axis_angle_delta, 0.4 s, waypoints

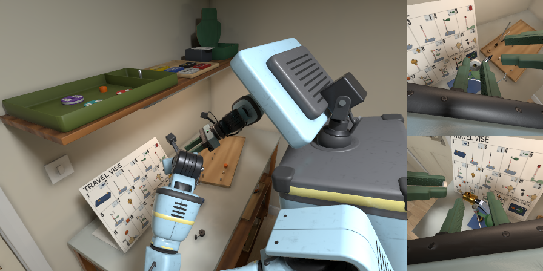R 502 -39 324, 65 55 -53, 65 -76 0, 40. L 500 44 324, 65 -55 -53, -64 -77 0, 19. Base. Camera 71 540 782, 46 -75 -48, -86 -51 -4

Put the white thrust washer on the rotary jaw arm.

right position: 0.0 0.0 0.0
left position: 0.1 0.0 0.0; gripper: 0.0
base: -0.3 2.6 1.0
